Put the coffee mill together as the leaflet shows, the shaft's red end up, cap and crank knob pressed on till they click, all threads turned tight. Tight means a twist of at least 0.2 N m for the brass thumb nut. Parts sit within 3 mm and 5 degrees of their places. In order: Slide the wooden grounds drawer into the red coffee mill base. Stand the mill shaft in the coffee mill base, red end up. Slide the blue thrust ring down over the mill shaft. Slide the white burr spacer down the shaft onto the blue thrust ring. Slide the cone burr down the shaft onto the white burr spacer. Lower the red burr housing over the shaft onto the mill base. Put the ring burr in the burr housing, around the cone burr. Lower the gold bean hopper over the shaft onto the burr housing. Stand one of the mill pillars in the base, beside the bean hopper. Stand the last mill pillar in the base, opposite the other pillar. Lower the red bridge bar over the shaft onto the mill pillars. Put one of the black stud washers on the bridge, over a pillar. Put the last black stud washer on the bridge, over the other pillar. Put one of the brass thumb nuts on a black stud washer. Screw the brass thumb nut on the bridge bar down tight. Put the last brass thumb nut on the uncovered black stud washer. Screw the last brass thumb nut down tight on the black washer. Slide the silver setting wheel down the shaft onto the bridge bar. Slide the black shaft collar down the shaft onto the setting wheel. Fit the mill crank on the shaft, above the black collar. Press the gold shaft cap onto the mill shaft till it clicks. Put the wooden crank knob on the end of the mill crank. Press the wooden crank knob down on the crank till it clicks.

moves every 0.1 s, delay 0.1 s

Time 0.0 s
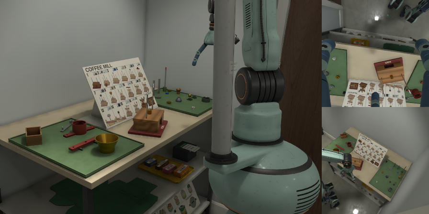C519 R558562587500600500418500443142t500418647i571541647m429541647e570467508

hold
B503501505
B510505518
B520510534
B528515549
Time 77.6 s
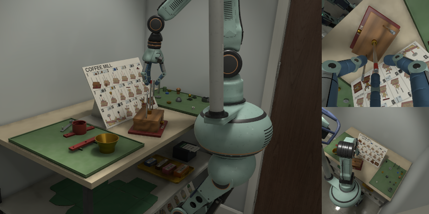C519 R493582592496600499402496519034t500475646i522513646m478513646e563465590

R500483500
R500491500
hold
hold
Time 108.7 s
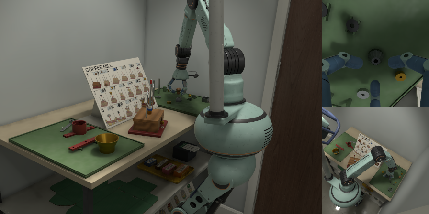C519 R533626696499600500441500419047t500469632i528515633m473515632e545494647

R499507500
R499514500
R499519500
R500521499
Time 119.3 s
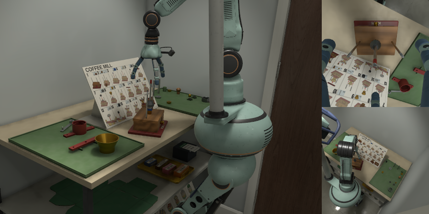C519 R492580591502600501434502425142t500418647i571541647m429541647e560466590

R492490497t500513500
R481487493500502500500t500511499i490495499m509495499
R468489488500504500500t500506499i491495499m509495499
R458496485500506500500t500505500i490494500m510494500
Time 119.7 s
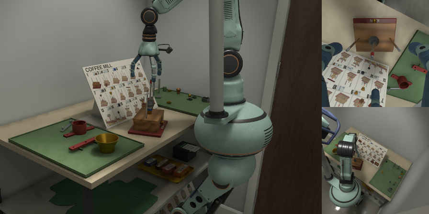C519 R486576589502600501433502426121t500432647i559534647m441534647e555466590

R452502483500508501500t500505500i489494500m511494500
R451508482500510501500t500506500i489494500m511494500
R452513482499510501500t500507500i490494500m510494500
R453516482499509502500t500508500i495497500m504497500
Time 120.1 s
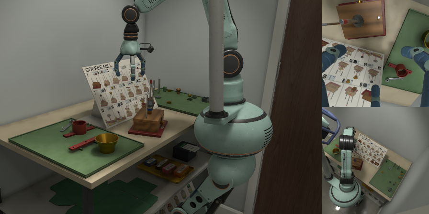C519 R466578581503600501424503435096t500439646i546527646m454527646e535472588

R454519483500510502500t500509500i496498500m504497500
R455523483500510502500t500509500i498499500
R457525484499510502500t500498500i498499500
R458528485499510502500t500504500i490494499m510494499
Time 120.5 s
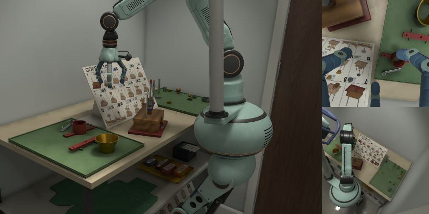C519 R445586574502600500415502447082t500449647i542524646m458524647e517483584

R459531485500510502500t500503500i497498500m503498500
R462534485500509501500t500512499i490494498m510495498
R464536486500509501500t500502500i502501500m498502500
R470536489500507502500i505503500m495503500
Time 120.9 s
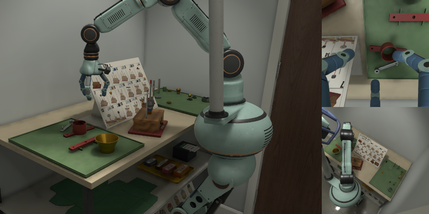C519 R428600567501600500408501460066t500455646i534520646m466520646e500499579

R477534492500504502500t500497500i507504501m493504501
R485529495t500499500
R492521498500501501500
R497512500
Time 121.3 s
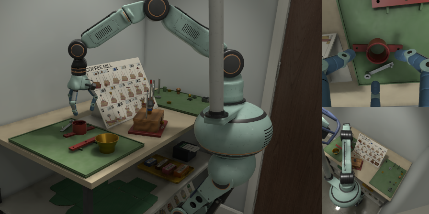C519 R419614564501600500406501466078t500453646i540523646m460523646e492509577

hold
hold
R500501500
R500501500
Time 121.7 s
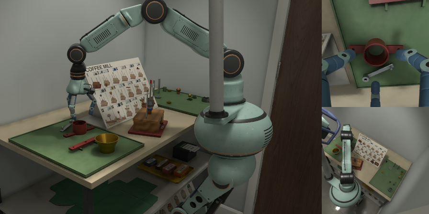C519 R418615564500600500406500466078t500453646i540523646m460523646e492510577

hold
R500501500
R500507500
R500513499499500500500
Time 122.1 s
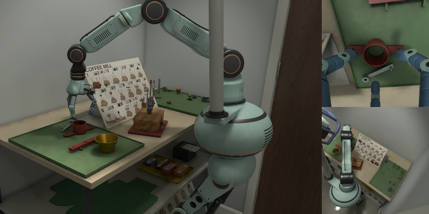C519 R418617564500600500406500466078t500453646i540523646m460523646e492511577

R500518499
R500521500
R500518500
R499512500
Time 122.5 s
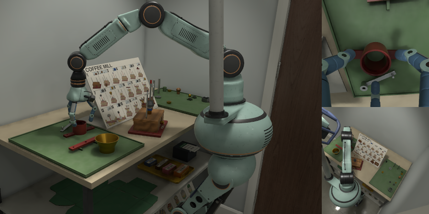C519 R418625564500600499406500466078t500453646i540523646m460523646e489515577

R500506500
R500502500
hold
R500500500
Rt500505500i496498500m504497500
hold
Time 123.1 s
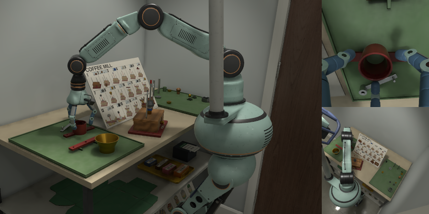C519 R418627564500600499406500466076t500454646i540523646m460523646e489516577

Rt500505500i496498500m504497500
Rt500505500i496498500m504498500
Rt500505500i496497500m504498500
Rt500505500i496497500m504498500
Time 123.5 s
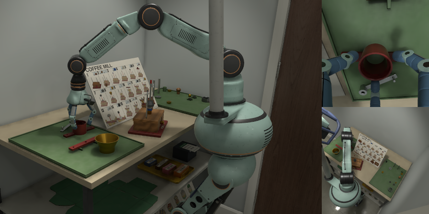C519 R418627564500600499406500466064t500461646i535520646m465520647e489516577

Rt500505500i496497500m504498500
Rt500505500i496498500m504498500
Rt500499500i496498500m504498500
Rt500501500i499500500m501500500
Rt500507498i492495498m508496498
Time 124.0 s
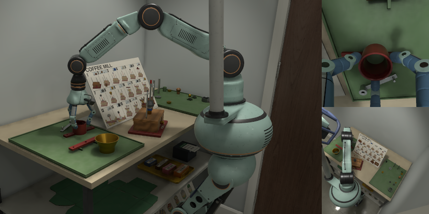C519 R418627564500600499406500466054t500465646i530517646m470517646e489516577

Rt500514496i485491495m515491495
Rt500517494i480488492m520488492
Rt500516495
hold
Ri481489493
hold
R500498500
R501490500
R503480499
R511468497500498500500
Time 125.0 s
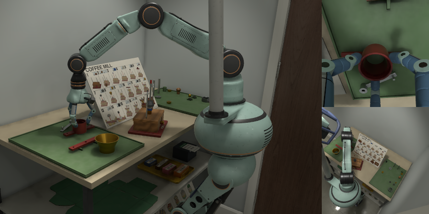C519 R419621563500600499406499466054t500465646i530517646m470517646e490513577

R520459496500496500500
R529457497500494500500
R535460498500492500500
R539461500500491500500
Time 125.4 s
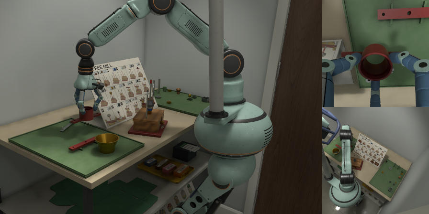C519 R431605562499600499409498458054t500465646i530517646m470517646e502496578

R541464503500491499500
R543465506500491499500
R543466508500491499500
R543466511500491499500
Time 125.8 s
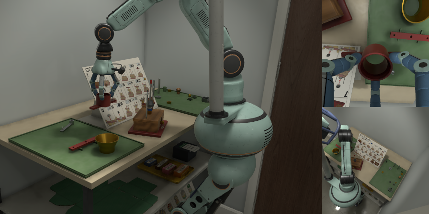C519 R449590564498600499416498446053t500465646i530517646m470517646e520480581

R542467513500491499500
R541469516500491499500
R542469519501491498500
R540470521501492498500
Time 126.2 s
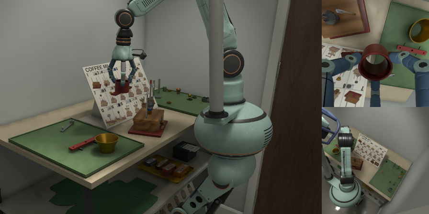C519 R468577571499600499424499435053t500465646i530517646m470517646e541470586

R540470524500491499500
R538473527500492499500
R536476529500493499500
R531483529500495499500
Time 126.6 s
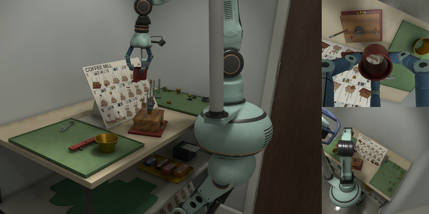C519 R485565582499600499433498426053t500465646i530517646m470517646e563465590

R524491526501497499500
R515502519
R508513512
R503524505
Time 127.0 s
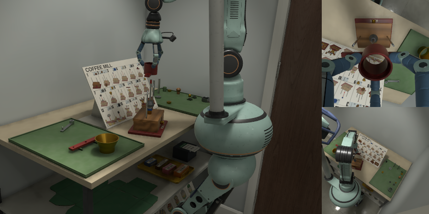C519 R493566591499600499435499424053t500466646i530517646m470517646e570465590

R501530501
R500526500
R500517500
R501507500
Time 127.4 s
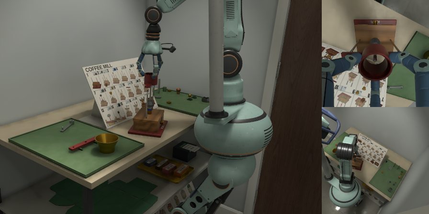C519 R492578591500600499434500424053t500466646i530517646m470517646e563465590

R501502500
hold
hold
R500500500
R500502501
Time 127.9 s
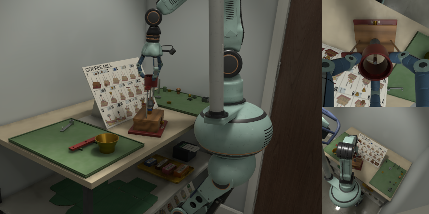C519 R493579591500600500434500424053t500466646i530517646m470517646e563465590

R500503501
R499503500
R500502500
hold
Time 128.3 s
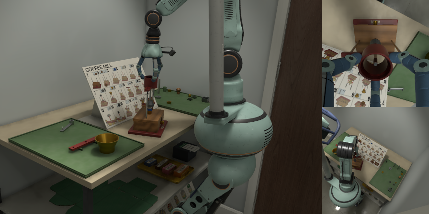C519 R493580592500600500434500425053t500466646i530517646m470517646e561465590

R500499500
hold
R500500500
R500506500
R500514500
R500521500
